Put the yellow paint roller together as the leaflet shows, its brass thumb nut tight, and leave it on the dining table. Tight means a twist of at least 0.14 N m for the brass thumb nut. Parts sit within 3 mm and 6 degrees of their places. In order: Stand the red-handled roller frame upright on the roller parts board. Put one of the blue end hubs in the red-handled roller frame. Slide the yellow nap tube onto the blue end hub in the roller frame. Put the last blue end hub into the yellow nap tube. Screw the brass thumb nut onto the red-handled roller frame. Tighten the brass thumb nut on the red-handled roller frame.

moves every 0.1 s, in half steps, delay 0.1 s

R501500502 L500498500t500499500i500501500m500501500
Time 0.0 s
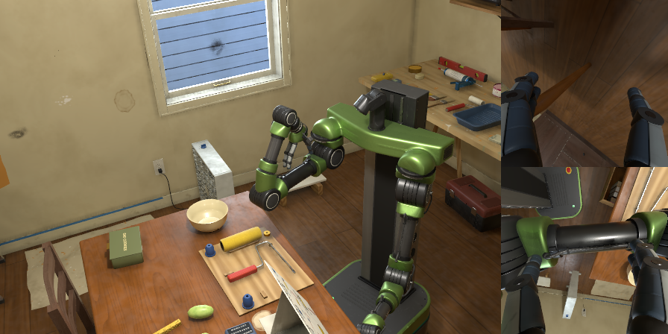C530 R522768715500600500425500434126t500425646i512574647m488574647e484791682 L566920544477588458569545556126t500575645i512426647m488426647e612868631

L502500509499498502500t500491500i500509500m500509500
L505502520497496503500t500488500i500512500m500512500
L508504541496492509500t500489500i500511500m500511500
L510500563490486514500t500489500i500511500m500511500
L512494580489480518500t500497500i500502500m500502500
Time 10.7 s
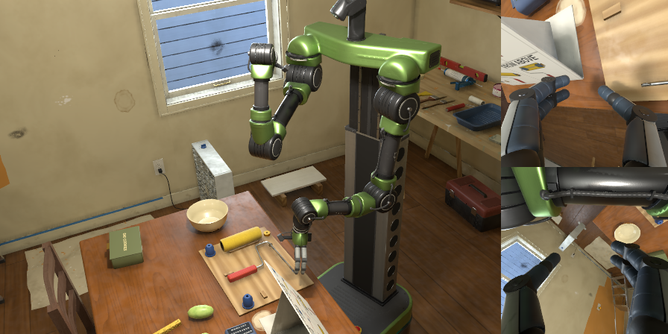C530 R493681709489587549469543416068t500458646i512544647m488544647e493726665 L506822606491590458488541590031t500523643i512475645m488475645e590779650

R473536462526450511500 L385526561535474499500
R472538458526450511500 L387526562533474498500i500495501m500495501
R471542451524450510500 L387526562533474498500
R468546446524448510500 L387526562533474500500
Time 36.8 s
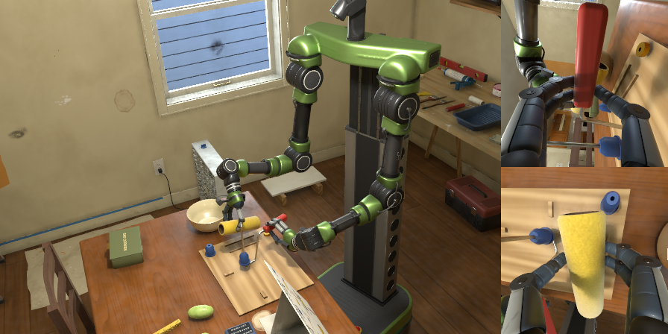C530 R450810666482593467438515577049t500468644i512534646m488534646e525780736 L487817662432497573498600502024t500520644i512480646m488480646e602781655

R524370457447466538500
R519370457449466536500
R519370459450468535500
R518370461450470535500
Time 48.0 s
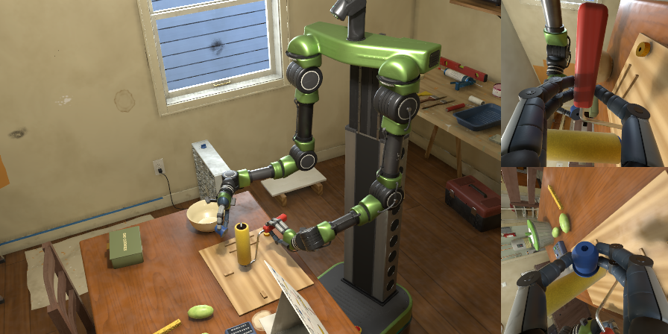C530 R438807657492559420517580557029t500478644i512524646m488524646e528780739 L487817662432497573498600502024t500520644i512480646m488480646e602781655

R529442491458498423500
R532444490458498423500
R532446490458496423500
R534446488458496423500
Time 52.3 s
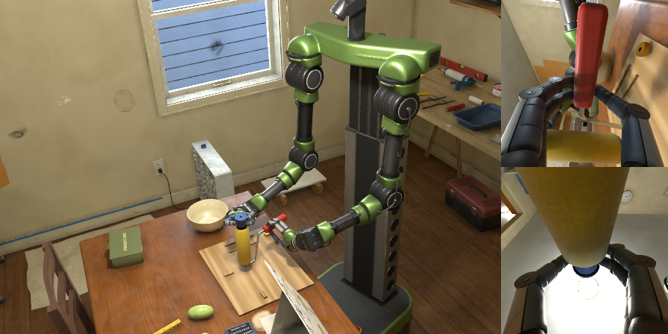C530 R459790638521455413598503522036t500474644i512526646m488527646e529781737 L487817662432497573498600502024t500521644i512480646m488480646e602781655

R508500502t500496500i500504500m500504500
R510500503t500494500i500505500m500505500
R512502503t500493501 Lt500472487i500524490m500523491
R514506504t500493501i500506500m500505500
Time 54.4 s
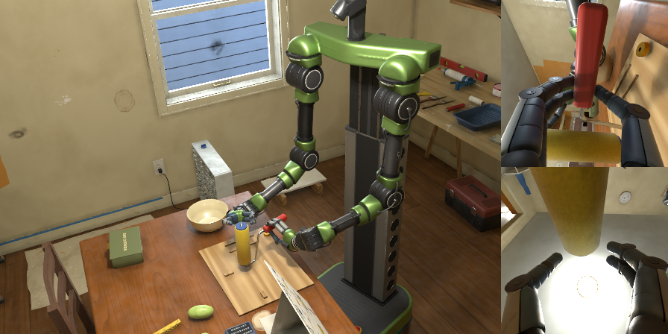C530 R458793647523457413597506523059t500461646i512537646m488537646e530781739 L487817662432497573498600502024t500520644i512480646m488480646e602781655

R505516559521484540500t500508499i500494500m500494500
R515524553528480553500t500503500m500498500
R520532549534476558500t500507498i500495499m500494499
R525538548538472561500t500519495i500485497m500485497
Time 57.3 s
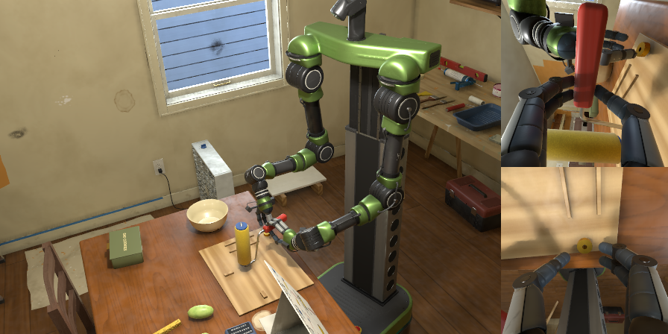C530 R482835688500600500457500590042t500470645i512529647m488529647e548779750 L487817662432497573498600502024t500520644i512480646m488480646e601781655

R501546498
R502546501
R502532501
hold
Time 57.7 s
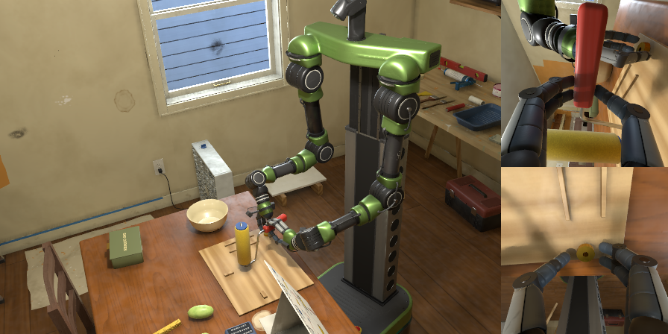C530 R482842688500600500456500590042t500470645i512529647m488529647e548779749 L487817662432497573498600502024t500520644i512480646m488480646e602781655

hold
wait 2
Rt500508500i500492500m500492500
Rt500512500i500488500m500488500
Rt500512500i500488500m500488500
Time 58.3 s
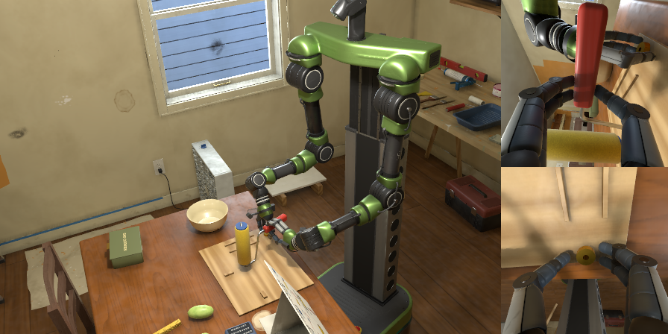C530 R482843688500600499456500590031t500476646i512524647m488524647e548779749 L487817662432497573498600502024t500520644i512480646m488480646e602781655

Rt500503500i500499500m500499500
Rt500508497i500494498m500494498
Rt500519491i500486494m500485494
Rt500528485i500477490m500476490
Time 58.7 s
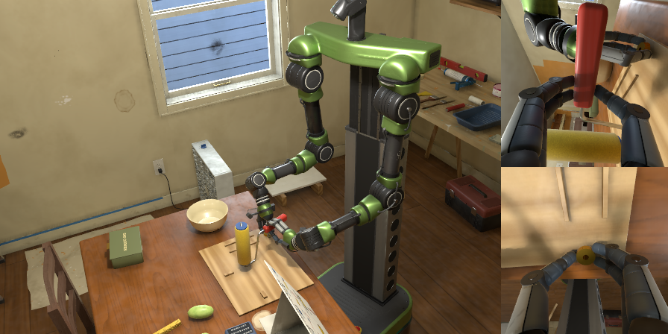C530 R482843688500600499456500590019t500482644i512518646m488519646e548779749 L487817662432497573498600502024t500520644i512480646m488480646e601781655

Rt500527486m500476490
R502496501i500477490m500476489
R502488501t500520492i500481493m500479492
R501478502501498502500t500516493i500484494m500482493
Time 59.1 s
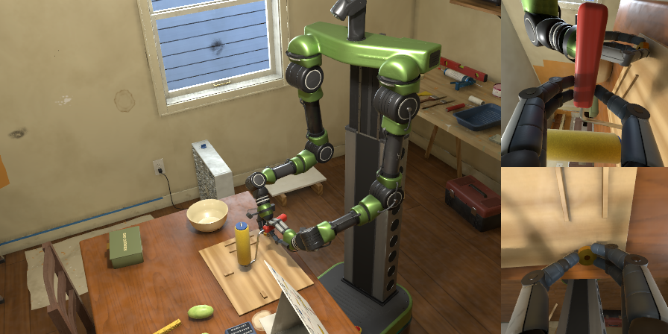C530 R482843688500600499456500590017t500484643i512518646m488519646e548779749 L487817662432497573498600502024t500520644i512480646m488480646e602781655

R501468504503494505500
R500462508505482512500
R498464514510468519500
R495466517514452526500
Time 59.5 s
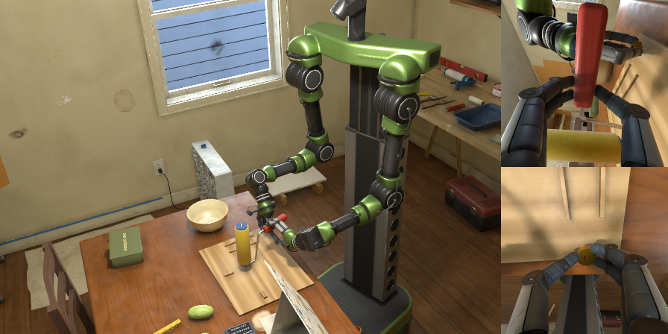C530 R482838689496600501451497587018t500483644i512517646m488519646e548779750 L487817662432497573498600502024t500520644i512480646m488480646e602781655

R494470521516440533500
R494472521518432536500 L500498500498500499500
R494472521520430536500 L498498501496500499500
R494472517522428535500 L494496500493502496500
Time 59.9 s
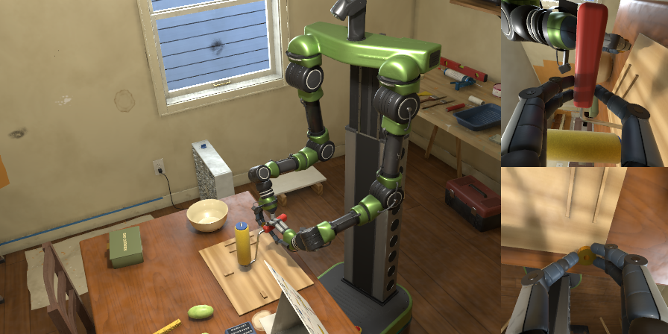C530 R480833693473596505424476561018t500483644i512517646m488519646e550778753 L487817662432497573498600502024t500520644i512480646m488480646e601781655

R494470515523428533500 L490496499490506491500
R495470511524428533500 L486496498487508488500
R496470507525428531500 L485496496481512485500
R497470503527428532500 L485498494477516484500
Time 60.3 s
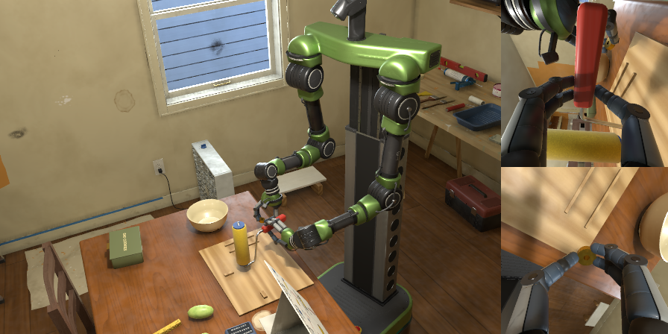C530 R478828695456590503414456526018t500483644i512517646m488519646e551777758 L485817661435505575503600496024t500520644i512480646m488480646e598780654

R500472500527428530500 L486498490478520482500
R501474498529428530500 L490498489477524484500
R501476496529428530500 L493500486477526484500
R502476494531428531500 L498500483477528486500
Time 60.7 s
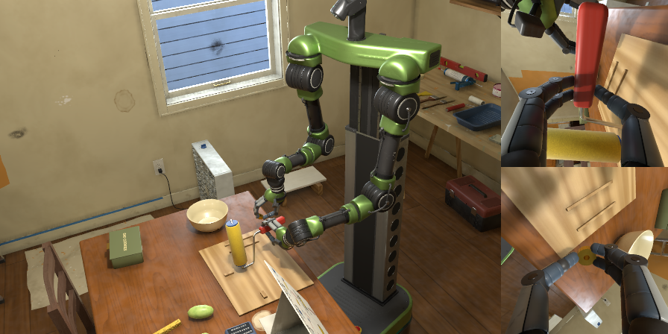C530 R478823694439579493424440478018t500483644i512517646m488519646e550776763 L483817660447523582512597481024t500520644i512480646m488480646e590779651

R504478493531430531500 L503502480479530486500
R504480493533430531500 L506502479480532489500
R503480490533432533500 L507502479482532491500
R503480490535432534500 L508502477481532493500
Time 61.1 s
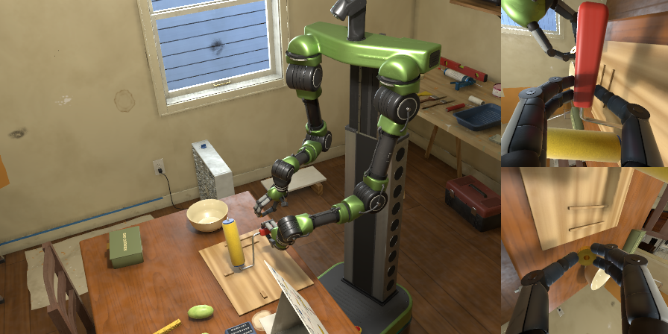C530 R477820692432570480452436440018t500483644i512517646m488519646e548775769 L484818656464536586514593467024t500520644i512480646m488480646e581777647

R505480489535432532500 L510502476481534493500
R505480489537434532500 L511504474483534494500
R507480489539434533500t500516494 L511504472483534494500
R505482489539436535500 L513504472485534496500
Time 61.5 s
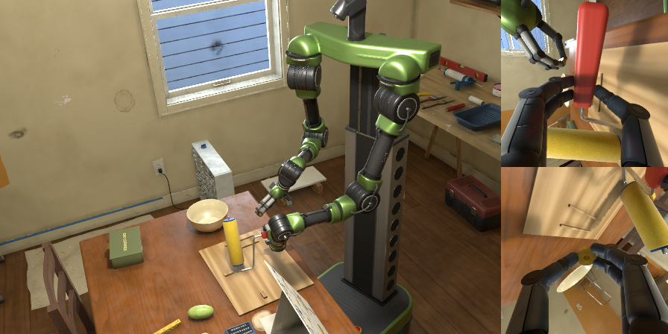C530 R478817690430563468487444418018t500483644i512517646m488519646e546773775 L485819653480545587511589457024t500520644i512480646m488480646e574774644

R507482489540436535500 L514504471484534498500
R507482489540436535500 L516504471484534498500
R507482487542436536500 L514504469484534498500
R507482487542438536500 L514504469486536498500
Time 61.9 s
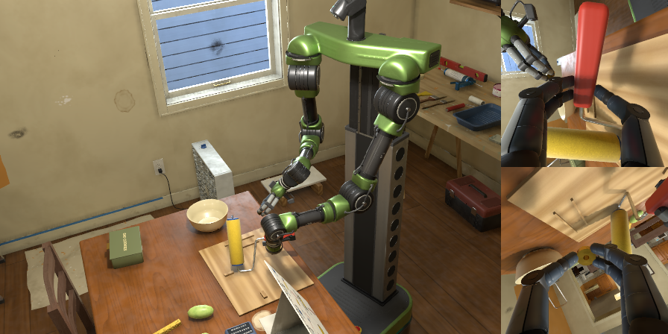C530 R478814688432559456528466410018t500483644i512517646m488518646e543771781 L488821648498553585502585447024t500520644i512480646m488479646e568771642

R508482486542438536500 L514504469485536500500
R508482486544440536500 L514504469485536500500
R509482482544440536500 L516506469485536500500
R511482480544440536500 L515506467487536503500
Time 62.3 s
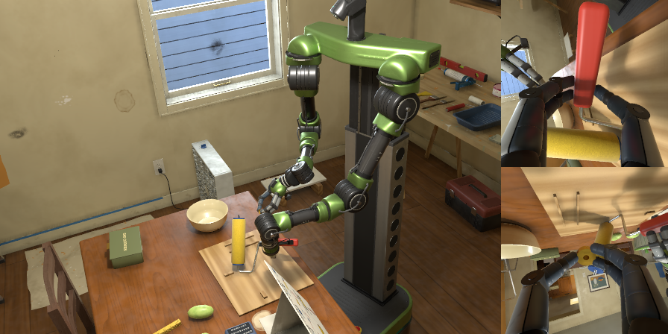C530 R479811685438558447563497422018t500483644i512517646m488518646e541768786 L491822642515560579491580441024t500520644i512480646m488479646e564769641

R512482478544440536500 L513506464487536503500
R512484476546442537500 L513504464489536503500
R515484475546442539500 L512504462489536503500
R515486473545442541500 L510504461489536503500
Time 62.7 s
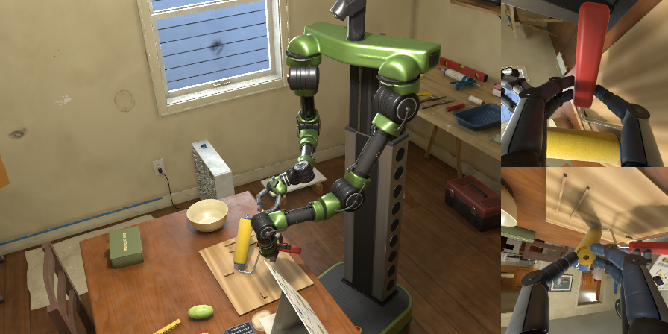C530 R481808681445561442583533456018t500483644i512517646m488518646e541767789 L493823636531566568475575439024t500520644i512480646m488479646e560767640

R515486473545442541500t500519492i500483493m500482492 L508506461489536503500
R518486472545444541500t500518493i500484493m500482493 L508504463491534504500
R518486472545444543500t500519492i500483493 L507504465491532504500
R518488472543446542500t500522491i500481492m500480492 L504504468493528504500
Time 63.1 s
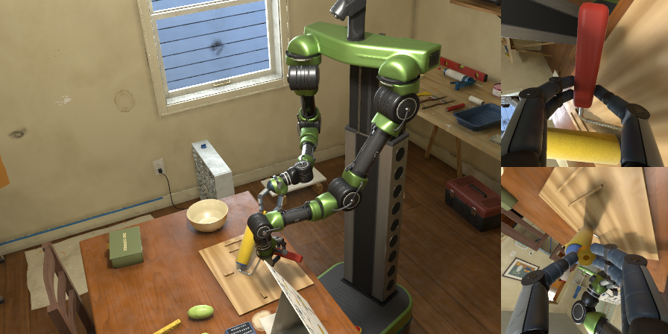C530 R483806677450564442582556491018t500483644i512517645m488518646e543765791 L494825630541570558462571441024t500520644i512480646m488479646e558766639

R518490472543448542500t500517493i500485494m500483493 L505504474493524504500
R516490477536456538500t500520491i500482492m500481492 L503502480495518503500
R515492483527466530500t500519492i500483493m500482493 L503500488498512501500
R511494490518478519500t500518493i500484494m500483493 L502498492
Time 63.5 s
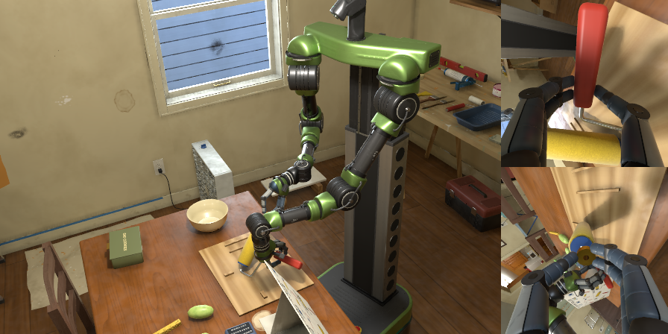C530 R486805672451566443562572530018t500483644i512517645m488518646e546765791 L495826625547574549452568444024t500520644i512480646m488479646e557765639

R508496494510488511500t500517493i500485494 L503498497500504500500
hold
hold
hold
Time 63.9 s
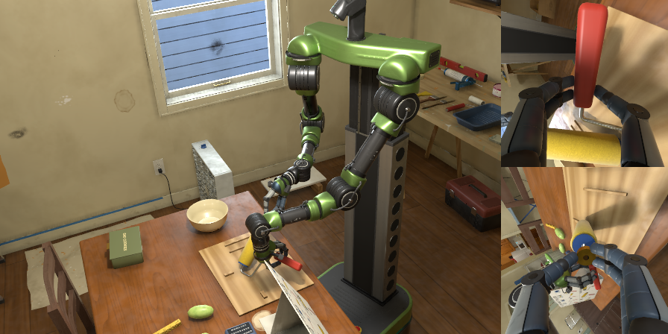C530 R487804671451566443557574536018t500482644i512517645m488518646e546765791 L495826625548574548451567445024t500520644i512480646m488479646e557765639

hold
R500500500
R499500498501500498500
R498502493
R497504489502500499500
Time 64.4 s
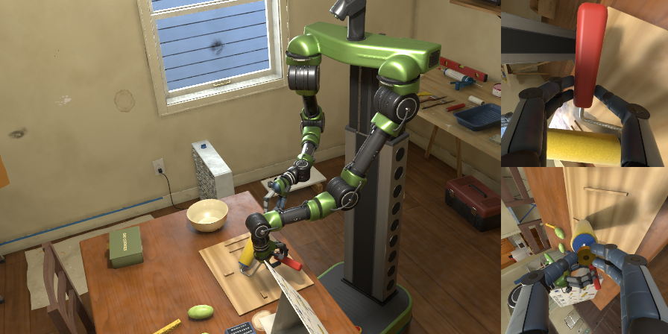C530 R486805671451566443558573536018t500482644i512517645m488518646e547765790 L495826625548574548451567444024t500520644i512480646m488479646e557765639

R495506488
R495506488502500499500
R494506490
R494508490
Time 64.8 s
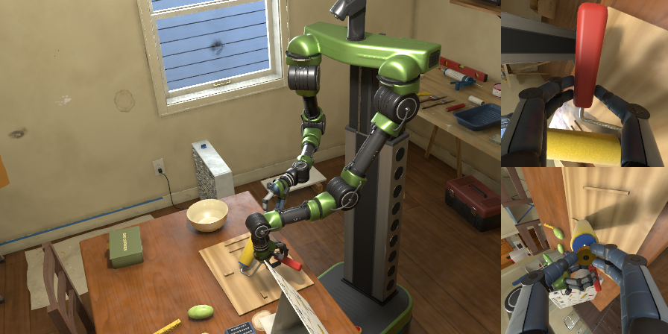C530 R485806669452567444558572537018t500482644i512517645m488518646e547766788 L495826625548574548451567444024t500520644i512480646m488479646e557765639

R494510492
R494510492
R496508493
R497504495499504498500
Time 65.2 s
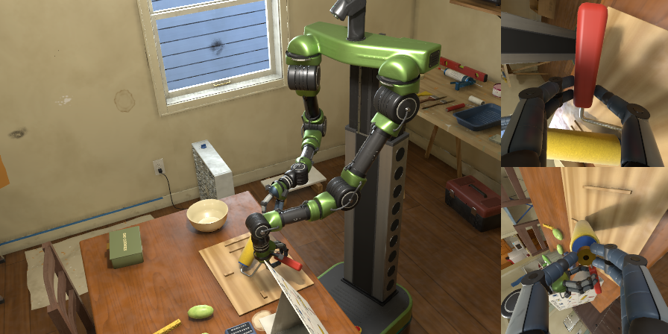C530 R484808668452568444558572537018t500482644i512517645m488518646e548768786 L495826625548574548451567444024t500520644i512480646m488479646e557765639

R499502498487518486500
R500500500471536470500
R502500501453558451500
R502500501440576435500t500520492i500482493m500481492
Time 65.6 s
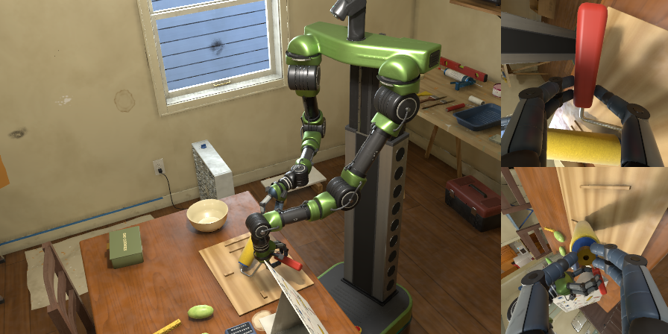C530 R483808667452567443573567517018t500483644i512517645m488518646e544769784 L495826625548574548451567444024t500520644i512480646m488479646e557765639

R502502501435586425500t500523489i500480491m500478490
R504502501431590422500t500526488i500478490m500476490
R504502501432590420500
R504502501430592420500t500525488
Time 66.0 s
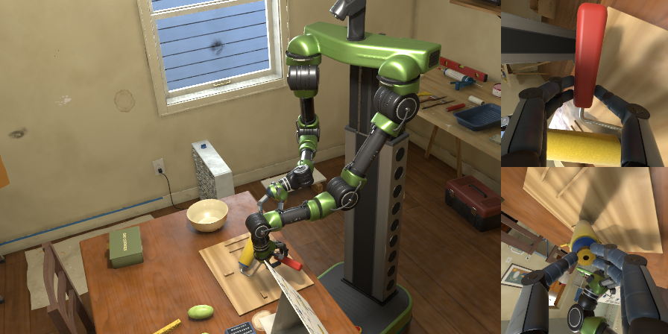C530 R483808667452565441588532464017t500483644i512516645m488517646e539773778 L495826624548574548451567444024t500520644i512480646m488479646e557765639

R504502501430592420500m500477489
R504502499430592420500
R504500499430592420500
R504500499430592420500
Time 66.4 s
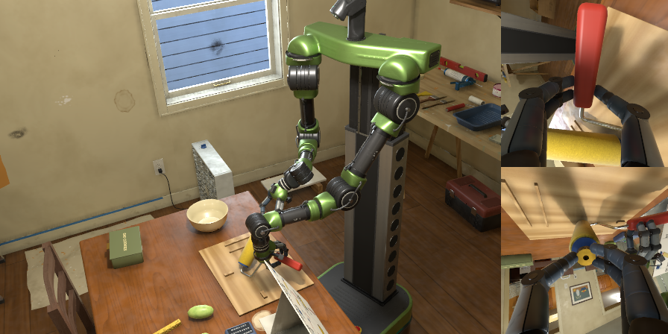C530 R483809668451563440558472423017t500483644i512516645m488517646e540775771 L495826624548574548451567444024t500520644i512480646m488479646e557765639

R504500499430590420500
R504498499430590420500
R505498497430590420500
R505498497430590420500
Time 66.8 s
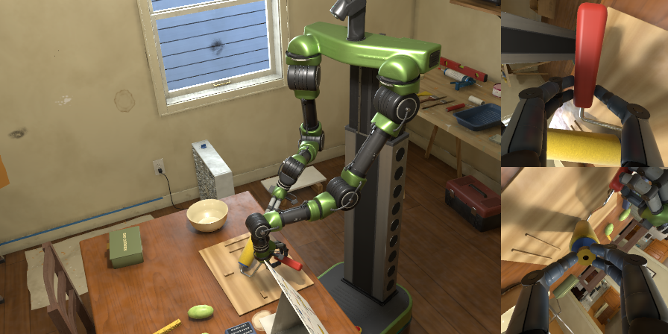C530 R484809667448562441485426435017t500483644i512516645m488517646e544776767 L495826624548574548451567444024t500520644i512480646m488479646e557765639

R503498497430590420500
R502498499427590421500
R502498499427590421500t500523489i500480491m500479490
R502496499427590421500t500524489m500478490
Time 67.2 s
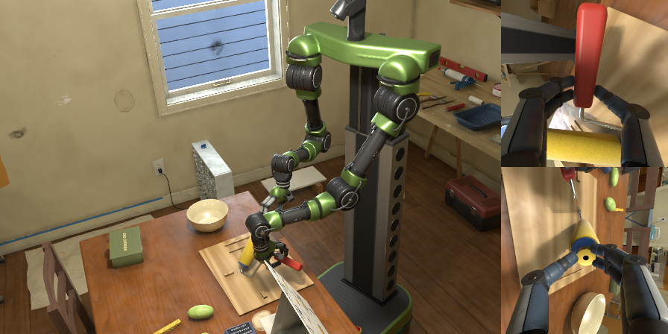C530 R484809667446562443435427481017t500483644i512516645m488517646e551775766 L495826624548574548451567444024t500520644i512480646m488479646e557765639

R502496499429590422500t500525487i500478490m500477489
R502496499429590422500
R502498499427590421500t500525488
R502496501427590421500t500522490i500480491m500479491
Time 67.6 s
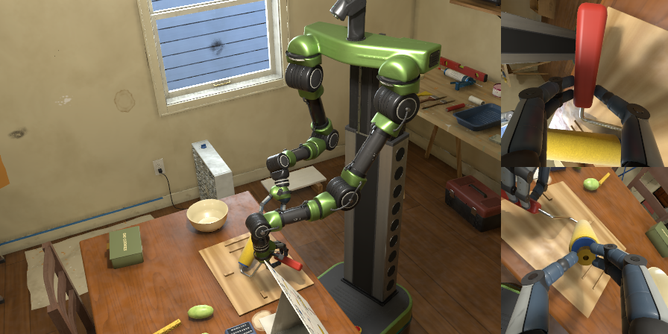C530 R484809666446564446417468545017t500483644i512516645m488517646e560773768 L495826624548574548451567444024t500520644i512480646m488479646e557765639

R500498500427590421500t500525488i500478490m500477489
R499498502429588424500
R499498502436578434500
R501500502448564445500
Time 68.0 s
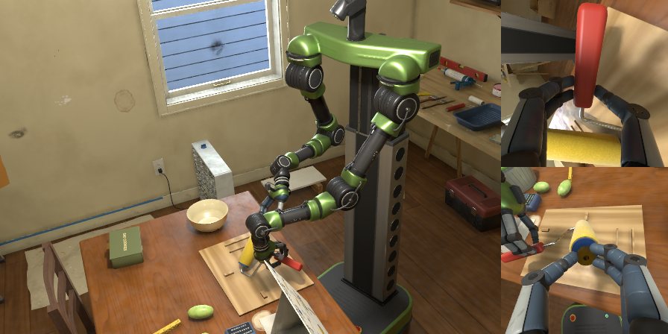C530 R484808666448567446450527582017t500483644i512516645m488518646e564769773 L495826624548574548451567444024t500520644i512480646m488479646e557765639

R501500502468542465500
R502500501484522483500
Rt500523490i500480491m500478490
Rt500517494i500484494m500483493 Lt500473488i500525489m500525490
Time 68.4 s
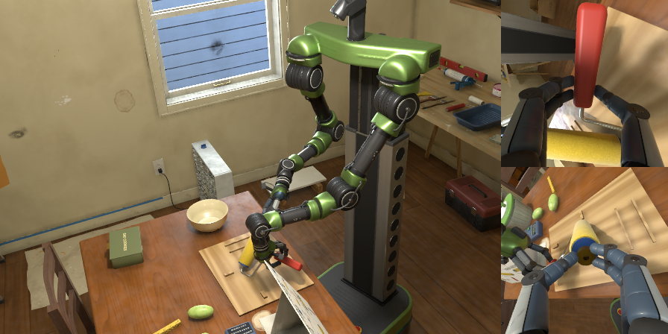C530 R484809667449567446478550584017t500483644i512516645m488518646e564768776 L495826625548574548451567444024t500520644i512480646m488479646e557765639

R502498501t500516494i500485494
hold
Rt500509497i500492497m500491497
Rt500501500i500499500m500499500
Rt500499500i500501500m500501500
Rt500498500i500502500m500502500
Rt500497500i500503500m500503500
Rt500493500i500507500m500507500
